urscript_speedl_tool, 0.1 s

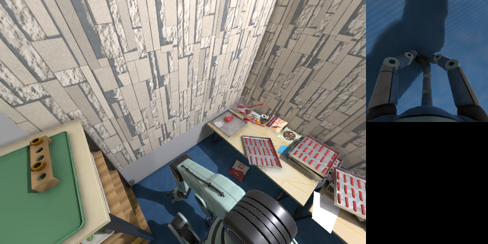R -66 1207 316, -31 94 13, 38 0 92, 21, tips 0 -33 151, 10 4 147, -10 5 147. Base. Camera 1256, 0 73 69, 100 0 0

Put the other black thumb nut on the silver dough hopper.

speedl(in_tool([0.013, 0.108, -0.129, -0.16, -0.49, 0.10]), a=5)
rq_move(222)
set_thumb([0.000, 0.000, 0.000])
set_index([0.000, 0.000, 0.000])
set_middle([0.000, 0.000, 0.000])
set_base([0.000, 0.000, 0.00])
